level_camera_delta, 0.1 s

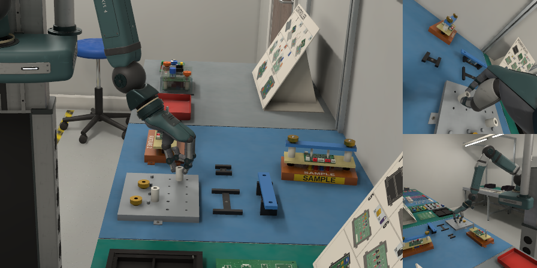R -24 628 1406, 6 100 -3, 90 -6 -44, 4, tips 15 33 124, 16 60 125, 6 44 71. Base. Camera 679, 1 36 93, 100 -4 0

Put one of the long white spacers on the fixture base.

R497474514500497500496t501511496i502489496m500500498 B500500500
